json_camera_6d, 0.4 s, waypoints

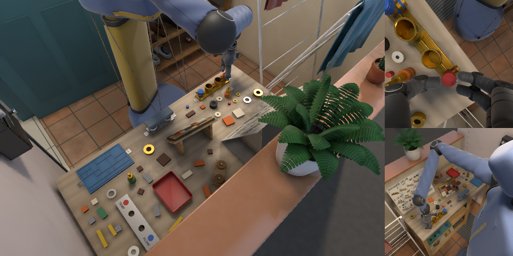R 187 -303 1342, -1 55 83, 2 -83 55, 31, tips 0 -28 158, 15 26 161, -15 26 161. Base. Camera 1009, 1 -55 -84
{"arm": {"position": [0.187, -0.303, 1.342], "rotation": [-1.000, -0.025, 0.006, 0.024, -0.832, 0.555], "gripper": 0.031, "thumb": [0.000, -0.028, 0.158], "index": [0.015, 0.026, 0.161], "middle": [-0.015, 0.026, 0.161]}, "base": [0.000, 0.000, 0.000]}

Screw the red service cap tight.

{"arm": {"position": [0.188, -0.301, 1.345], "rotation": [-0.899, 0.360, -0.249, -0.438, -0.750, 0.495], "gripper": 0.016, "thumb": [0.000, -0.021, 0.158], "index": [0.015, 0.017, 0.160], "middle": [-0.015, 0.020, 0.160]}, "base": [0.000, 0.000, 0.000]}
